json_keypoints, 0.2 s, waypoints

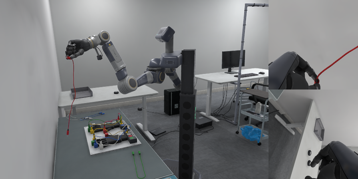R 321 -445 1073, 20 -61 -77, 95 31 0, 11, tips 15 28 124, 15 65 125, 6 44 74, -10 40 66, -21 39 60. L 383 717 1377, -19 92 -35, -98 -20 0, 0, tips 15 -36 124, 17 -57 125, 7 -45 63, -10 -43 56, -22 -41 51. Base. Camera -264 1507 1451, 36 -90 -25, -93 -36 -4
{"right": {"points": [296.7, -371.7, 1165.1, 306.0, -449.7, 1073.1, 335.9, -439.9, 1073.1], "thumb": [15.1, 28.0, 124.3], "index": [15.0, 65.3, 125.4], "middle": [6.4, 43.6, 74.3], "ring": [-9.8, 40.4, 65.8], "little": [-21.5, 38.9, 59.6]}, "left": {"points": [405.0, 606.8, 1418.8, 372.7, 715.1, 1377.2, 392.3, 719.1, 1377.2], "thumb": [14.5, -35.9, 123.6], "index": [17.1, -56.8, 124.7], "middle": [6.7, -44.6, 63.4], "ring": [-10.1, -42.8, 56.2], "little": [-21.8, -41.3, 51.0]}, "base": [0.0, 0.0, 0.000]}

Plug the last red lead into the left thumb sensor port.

{"right": {"points": [296.7, -371.8, 1165.1, 305.8, -449.8, 1073.0, 336.0, -439.9, 1073.0], "thumb": [15.1, 28.0, 124.5], "index": [14.9, 65.0, 125.4], "middle": [6.3, 43.5, 74.0], "ring": [-9.8, 40.6, 65.7], "little": [-21.3, 39.0, 59.4]}, "left": {"points": [403.3, 606.2, 1433.4, 373.1, 715.3, 1392.6, 392.7, 719.0, 1392.6], "thumb": [16.5, -46.9, 120.6], "index": [18.1, -45.8, 120.7], "middle": [6.7, -45.6, 62.4], "ring": [-10.2, -43.0, 56.1], "little": [-21.8, -42.3, 51.0]}}
